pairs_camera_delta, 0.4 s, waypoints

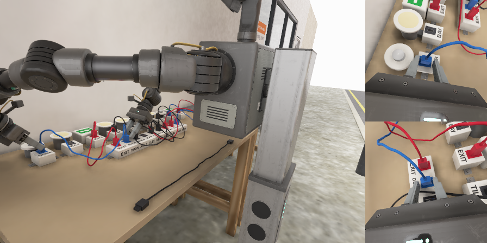R -235 56 925, -44 84 -33, -82 -22 52, 34. L -521 84 765, 34 55 76, 82 21 -53, 34. Base. Camera 400, 7 -96 -28

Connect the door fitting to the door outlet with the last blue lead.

R: position x=+10 y=-31 z=+3 rotation rx=+0.3 ry=+0.1 rz=-0.5 | L: position x=-5 y=-27 z=-21 rotation rx=-1.0 ry=-0.1 rz=+0.3 | base forward=+0 left=+0 turn_left=+0.0
